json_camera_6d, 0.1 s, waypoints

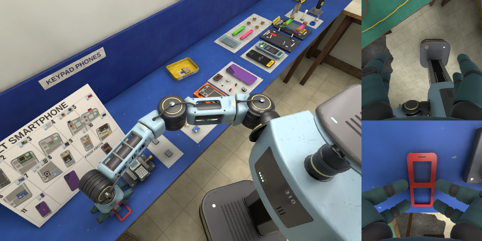R -228 296 733, -2 56 83, 69 -59 41, 36, tips 19 -26 110, 19 26 110, -19 26 110, -19 -26 110. L 92 340 347, -1 56 83, -28 -80 53, 112, tips 19 66 131, 19 -66 131, -19 -66 131, -19 66 131. Base. Camera 1600, 2 -56 -83
{"right": {"position": [-0.228, 0.296, 0.733], "rotation": [-0.722, -0.584, 0.373, 0.692, -0.592, 0.414], "gripper": 0.036, "thumb": [0.019, -0.026, 0.110], "index": [0.019, 0.026, 0.110], "middle": [-0.019, 0.026, 0.110], "ring": [-0.019, -0.026, 0.110]}, "left": {"position": [0.092, 0.340, 0.347], "rotation": [-0.959, 0.227, -0.169, -0.282, -0.799, 0.531], "gripper": 0.112, "thumb": [0.019, 0.066, 0.131], "index": [0.019, -0.066, 0.131], "middle": [-0.019, -0.066, 0.131], "ring": [-0.019, 0.066, 0.131]}, "base": [0.000, 0.000, 0.000]}

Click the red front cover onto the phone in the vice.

{"right": {"position": [-0.228, 0.296, 0.734], "rotation": [-0.720, -0.582, 0.378, 0.694, -0.592, 0.409], "gripper": 0.035, "thumb": [0.019, -0.027, 0.110], "index": [0.019, 0.027, 0.110], "middle": [-0.019, 0.025, 0.110], "ring": [-0.019, -0.027, 0.110]}, "left": {"position": [0.092, 0.340, 0.347], "rotation": [-0.959, 0.227, -0.169, -0.282, -0.799, 0.531], "gripper": 0.112, "thumb": [0.019, 0.066, 0.131], "index": [0.019, -0.066, 0.131], "middle": [-0.019, -0.066, 0.131], "ring": [-0.019, 0.066, 0.131]}, "base": [0.000, 0.000, 0.000]}
